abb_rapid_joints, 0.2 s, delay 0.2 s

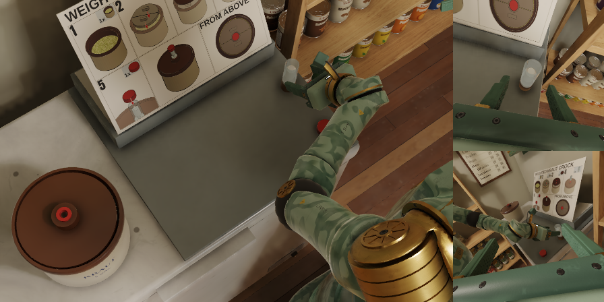R joints -12 27 19 122 -105 89 -76, 349 -224 1178, 39 90 -21, 88 -43 -19, 110. L joints 36 1 -73 71 9 -85 -73, 504 -14 955, 75 8 -66, 11 -99 0, 65. Torso joints 520. Base. Camera -6 522 2133, 34 -23 -91, -52 -85 2
T_ROB_R: MoveAbsJ [-11.5,26.8,19.4,121.7,-104.7,89.4,-76.2], vmax, fine, tool0;
T_ROB_R: g_MoveTo 110.0;
T_ROB_L: MoveAbsJ [36.0,0.9,-72.8,71.2,8.9,-84.7,-72.6], vmax, fine, tool0;
T_ROB_L: g_MoveTo 64.7;
Set_torso [519.9];
Set_base [0.0,0.0,0.0];

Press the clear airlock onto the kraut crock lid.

T_ROB_L: MoveAbsJ [37.0,0.1,-73.2,68.2,8.6,-82.3,-72.7], vmax, fine, tool0;
Set_base [0.0,-0.1,0.0];
